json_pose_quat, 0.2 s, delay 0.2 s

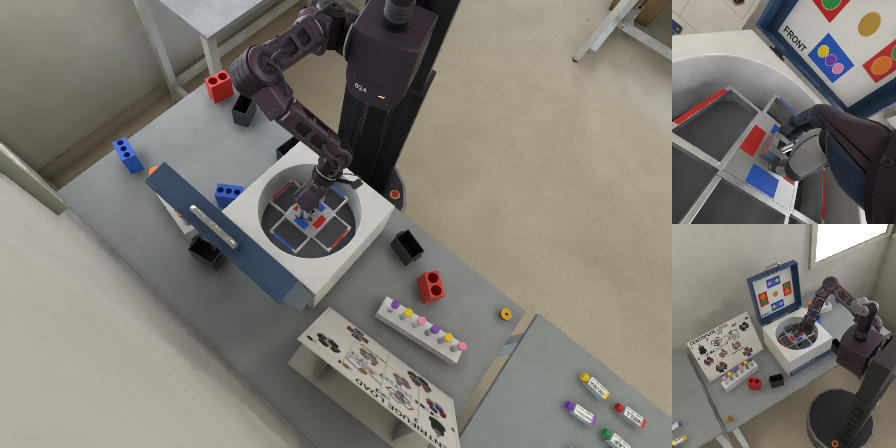R 460 -9 906, 2 -2 -100, 96 -29 2, 23, tips 12 20 104, 21 56 106, 5 56 105, -9 36 47, -19 35 42. Base. Camera 887 163 1932, -38 -9 -92, -43 90 10
{"arm": {"position": [0.460, -0.009, 0.906], "rotation": [0.012, 0.803, 0.596, 0.001], "gripper": 0.023, "thumb": [0.012, 0.020, 0.104], "index": [0.021, 0.056, 0.106], "middle": [0.005, 0.056, 0.105], "ring": [-0.009, 0.036, 0.047], "little": [-0.019, 0.035, 0.042]}, "base": [0.000, 0.000, 0.000]}

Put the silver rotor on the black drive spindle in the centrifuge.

{"arm": {"position": [0.461, -0.006, 0.908], "rotation": [0.011, 0.803, 0.596, 0.000], "gripper": 0.009, "thumb": [0.015, 0.046, 0.095], "index": [0.018, 0.039, 0.100], "middle": [0.005, 0.042, 0.099], "ring": [-0.009, 0.036, 0.046], "little": [-0.018, 0.035, 0.042]}}
